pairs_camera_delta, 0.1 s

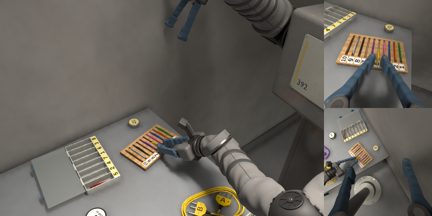R 49 -269 1019, -47 80 38, -28 -54 79, 124. L 7 131 1029, -64 9 76, 65 -47 60, 14. Camera 766, 0 -79 -61

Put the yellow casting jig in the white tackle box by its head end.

L: position x=+0 y=+0 z=+0 grip=-14
